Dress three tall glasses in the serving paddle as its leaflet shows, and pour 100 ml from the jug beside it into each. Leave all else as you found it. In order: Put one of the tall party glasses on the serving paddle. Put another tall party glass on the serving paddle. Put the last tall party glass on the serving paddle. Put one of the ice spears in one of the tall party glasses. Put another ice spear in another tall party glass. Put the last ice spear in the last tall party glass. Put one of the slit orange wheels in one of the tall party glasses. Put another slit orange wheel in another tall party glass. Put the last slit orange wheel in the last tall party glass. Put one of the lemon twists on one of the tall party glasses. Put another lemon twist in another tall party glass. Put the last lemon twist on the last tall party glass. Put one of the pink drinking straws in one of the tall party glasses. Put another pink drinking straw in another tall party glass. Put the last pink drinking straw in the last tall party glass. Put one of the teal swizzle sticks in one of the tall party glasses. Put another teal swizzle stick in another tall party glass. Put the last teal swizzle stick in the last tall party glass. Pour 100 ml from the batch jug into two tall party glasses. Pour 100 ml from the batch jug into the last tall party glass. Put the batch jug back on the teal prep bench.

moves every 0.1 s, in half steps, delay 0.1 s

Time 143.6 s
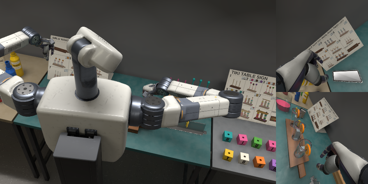C545 R533766501500600500445500583011t515528625i515565626m507544574r490540566l479539559e606690431 L388741555500600500477500403027t515482624i515424626m507456574r490460566l479461559e340682461

R591526492500466500500
R589528491500466500500
R589528491500466500500
R593530490500464500500
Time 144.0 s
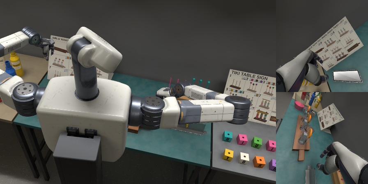C545 R549771499500600500429500570011t515528625i515565626m507544574r490540566l479539559e608687421 L388741555500600500477500403027t515482624i515424626m507456574r490460566l479461559e340682461

R599532488500460500500e500504500
R605532488500458500500e498502510
R607532489500458500500
R604536490500460500500
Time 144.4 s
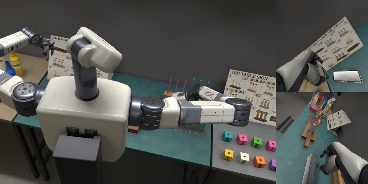C545 R572778497500600500412500547011t515528625i515565626m507544574r490540566l479539559e608688420 L388741555500600500477500403027t515482624i515424626m507456574r490460566l479461559e340682461

R598540490500462500500
R576542492500470500500
R542540497500484500500
R513530499501494498500
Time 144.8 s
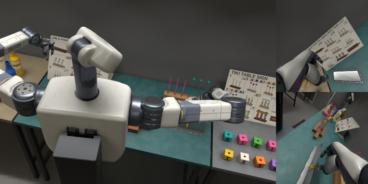C545 R589784495499600500403499525011t515528625i515565626m507544574r490540566l479539559e606692427 L388741555500600500477500403027t515482624i515424626m507456574r490460566l479461559e340682461

R503516499
hold
R500500500
hold
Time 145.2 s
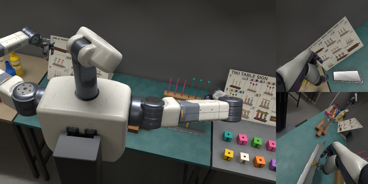C545 R593789495499600500402499521011t515528625i515565626m507544574r490540566l479539559e606694429 L388741555500600500477500403027t515482624i515424626m507456574r490460566l479461559e340682461

hold
hold
hold
R500516500
R499534502
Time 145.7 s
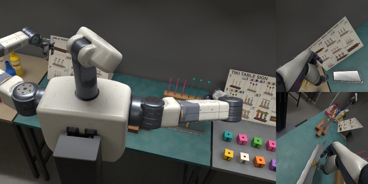C545 R593789495500600500402500521011t515528625i515565626m507544574r490540566l479539559e606694429 L388741555500600500477500403027t515482624i515424626m507456574r490460566l479461559e340682461

R499546504
R499544504
R499540502
R500534500e490516520
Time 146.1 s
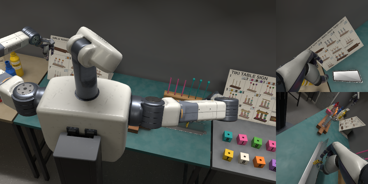C545 R593798495500600500402500521011t515528625i515565626m507544574r490540566l479539559e604699433 L388741555500600500477500403027t515482624i515424626m507456574r490460566l479461559e340682461

R499520502
hold
R500502500
hold
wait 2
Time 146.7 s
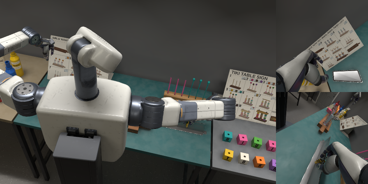C545 R593801495500600500402500521010t516529624i515565626m507544574r490540566l479539559e602701435 L388741555500600500477500403027t515482624i515424626m507456574r490460566l479461559e340682461

Rt499501499
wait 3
Rt499503500i500495500
hold
Ri500494500
Rt500503500i501494500
Rt500503500i501494500
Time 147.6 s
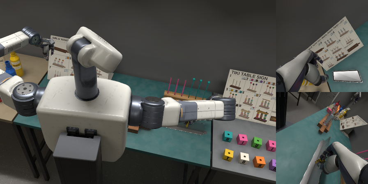C545 R593801495500600500402500521005t516532624i515560626m507544574r490540566l479539559e602701435 L388741555500600500477500403027t515482624i515424626m507456574r490460566l479461559e340682461

Rt499501501i500497500
Rt500503499i501495498r500500499
Rt500505499m500500497r500500497l500500498
R502498501t500507498i501495498
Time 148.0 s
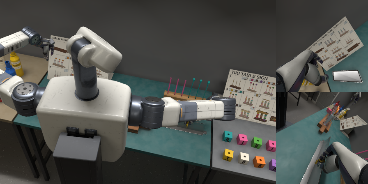C545 R592801495500600500402500521004t516532625i516557626m507544574r490540566l479539559e602701435 L388741555500600500477500403027t515482624i515424626m507456574r490460566l479461559e340682461

R500480500i501495499m500500497r500500497l500500497
R499458502m500500497r500501498
R495442502500502500500i501494499r500501498l500501498
R487440501500508500500
